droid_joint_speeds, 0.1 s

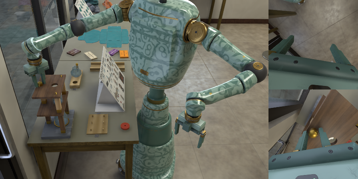R joints 77 27 -67 40 105 -109 -46, 605 -332 306, 1 1 -100, -100 -1 -1, 34. L joints 26 79 -47 113 98 -89 58, 330 420 225, 0 0 -100, 0 100 0, 110. Torso joints 503. Base. Camera 1099 753 1051, -62 -53 -58, -67 74 3

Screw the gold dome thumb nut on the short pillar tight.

[0.00, 0.00, 0.00, 0.00, 0.00, 0.00, 0.00, 1.00, 0.00, 0.00, 0.00, 0.00, 0.00, 0.00, 0.00, 0.00, 0.000, 0.000, 0.000, 0.00]
